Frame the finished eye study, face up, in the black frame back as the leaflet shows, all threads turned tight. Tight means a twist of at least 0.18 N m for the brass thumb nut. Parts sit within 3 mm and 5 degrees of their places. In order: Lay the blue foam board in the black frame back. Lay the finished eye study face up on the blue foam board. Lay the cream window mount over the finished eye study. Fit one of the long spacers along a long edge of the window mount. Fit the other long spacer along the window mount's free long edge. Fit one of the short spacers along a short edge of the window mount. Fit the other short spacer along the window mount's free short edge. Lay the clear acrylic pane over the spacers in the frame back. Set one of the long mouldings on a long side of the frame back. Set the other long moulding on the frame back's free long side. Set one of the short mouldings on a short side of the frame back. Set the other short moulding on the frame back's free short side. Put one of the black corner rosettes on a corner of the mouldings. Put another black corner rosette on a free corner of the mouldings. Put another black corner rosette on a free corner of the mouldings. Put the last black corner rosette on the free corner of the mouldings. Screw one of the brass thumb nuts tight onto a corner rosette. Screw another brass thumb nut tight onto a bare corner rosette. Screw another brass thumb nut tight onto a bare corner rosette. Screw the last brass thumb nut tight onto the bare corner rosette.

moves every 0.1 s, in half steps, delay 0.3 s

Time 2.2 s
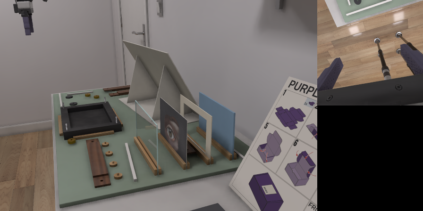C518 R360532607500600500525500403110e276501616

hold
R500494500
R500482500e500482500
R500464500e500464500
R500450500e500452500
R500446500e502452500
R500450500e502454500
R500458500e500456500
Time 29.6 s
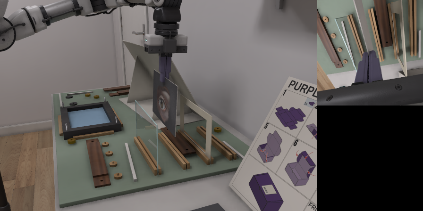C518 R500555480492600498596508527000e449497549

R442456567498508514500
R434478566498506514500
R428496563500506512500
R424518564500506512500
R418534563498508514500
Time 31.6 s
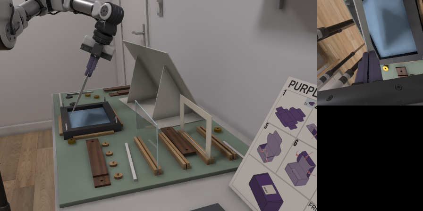C518 R433564537456590497590544506000e388497592

R500514500
R500528500
R500542500
R502548500
R500546500
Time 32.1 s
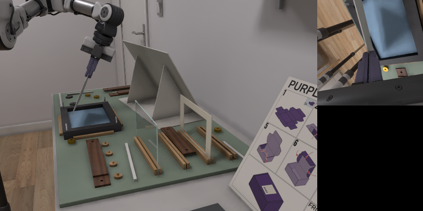C518 R433566537456590497589544506000e388498592

R500536500500500498500
R494520501500494498500
R486506502500486498500
R475500502500478500500
R471500503500472500500
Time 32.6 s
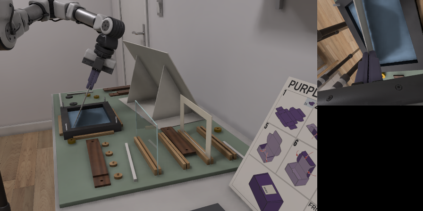C518 R433576537456590497590544506000e390503593

R473500504500474500500
R479500503500480500500
R486500502500488502500
R490502500
R496504499
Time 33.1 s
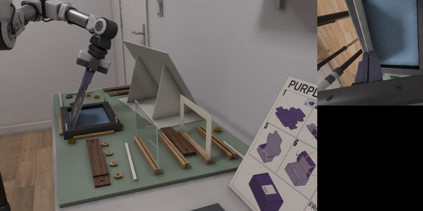C518 R427577537458590488587543524000e381503595

R498504500
hold
hold
R498502498500500500540
R498502498500500500540
R500502500500500500540
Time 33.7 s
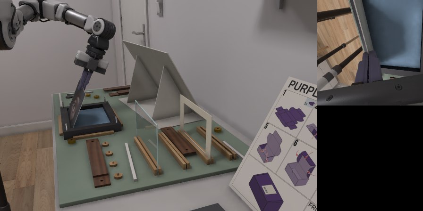C518 R425577537458590486586544527000e378504595

R500502500500500500540
R500500500500500500529
hold
hold
hold
R506504501
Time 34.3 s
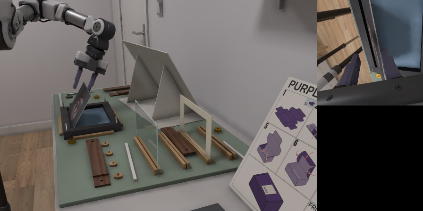C518 R425577537458590486586544527040e378504595

R515512505500500498500
R527524507503500496500
R535532510503500494500
R537538510501500494500
R533540512501500494500
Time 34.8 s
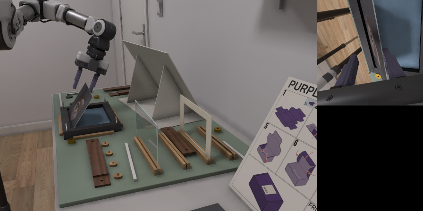C518 R426578538459590487586543527046e379504595

R527542509501500494500
R523540508503500492500
R519540505
R515538505501500494500
R511534504501500496500
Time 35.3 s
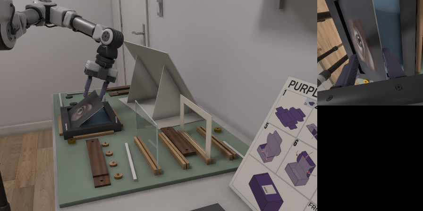C518 R435588540463592488588539527046e384510595

R508528503501500496500
R510520504
R511510504500500498500
R513502504
R513500504
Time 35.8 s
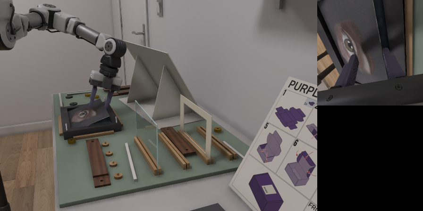C518 R438597541467594489589535528046e387514595

R511500504
R506500501
hold
hold
hold
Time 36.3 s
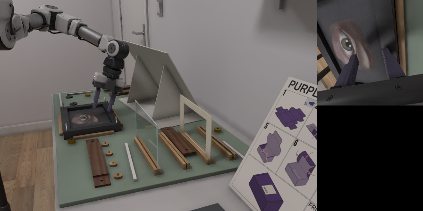C518 R441598542467594489590534528046e389515595

R500484500
R502466498500500498484
R515452486503500496500
R529450471503500492500
R551454448504500489500
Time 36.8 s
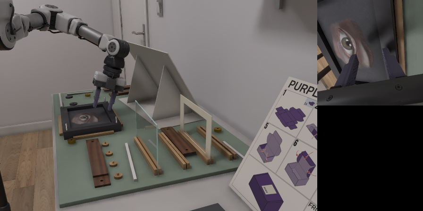C518 R442596542468594489590534528046e389515595

R566462432505500483500
R578464424505500481500
R580464422506500479500
R581466420505500481500
R581466418505500481500
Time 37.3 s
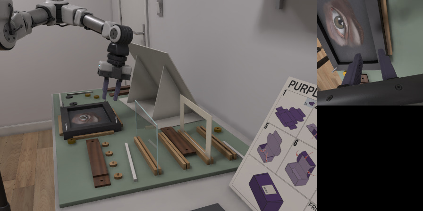C518 R453585531477597493593524529030e397509592

R582466421505500483500
R582468421505500485500
R582470423504500489500
R584470423
R586470425501500496500
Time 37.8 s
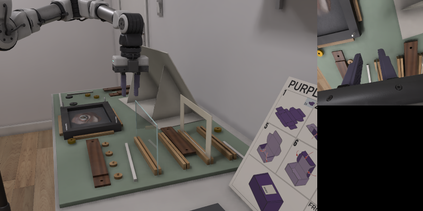C518 R474576511493600498595507530030e419503582

R586472425
R586474425
R584474425
R581474429
R576476434
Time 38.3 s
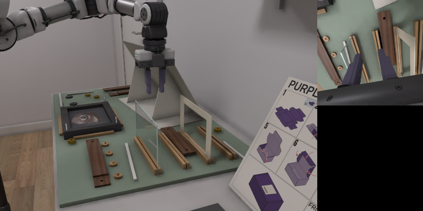C518 R496569491497600500595503530030e440501563

R557482451
R538490468
R518496487
hold
hold
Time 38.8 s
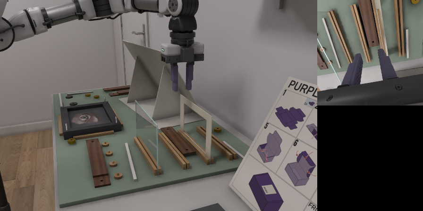C518 R514563475497600500595503530030e453501542

hold
hold
R510510504
R521522506
R531536509
R533544510
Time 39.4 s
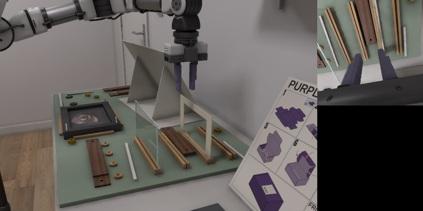C518 R515563474497600500595502530030e455501539

R523546508
R511544504498500498500
R504538501
R500532500
R500518500
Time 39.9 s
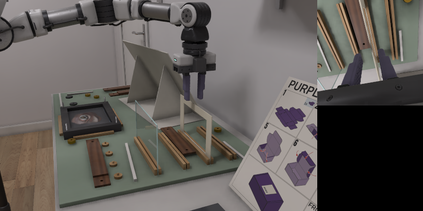C518 R522572477497600500595503530030e457507536

hold
hold
R500498500500500500470
hold
hold
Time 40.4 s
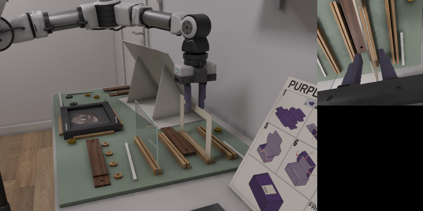C518 R522578477498600499595502530030e457510537

R500500500
hold
hold
hold
hold
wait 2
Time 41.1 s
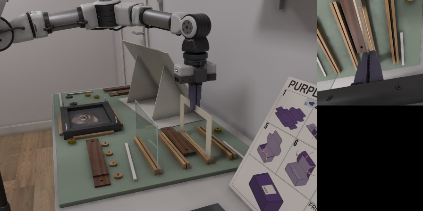C518 R522578477498600499595502530001e457510537

R500486500
R500468500
R495446503502502502500
R489434506502506502500
R473422514501512506500
R458416521502516511500
R442412529503522517500
